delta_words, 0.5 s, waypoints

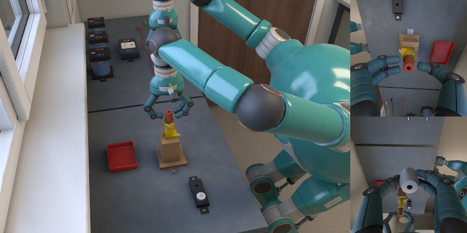R -42 529 1001, 0 100 0, 96 0 28, 28, tips 0 -23 145, 12 22 146, -12 22 147. L -27 609 759, 2 100 0, -98 2 -21, 31, tips 0 25 129, 12 -23 131, -12 -23 131. Base. Camera 779, -1 63 78, 100 2 0

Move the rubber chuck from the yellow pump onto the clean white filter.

R right 0 close 15t500515495i500489497m500487496 L right 0 close 15t500494500i500509500m500509500
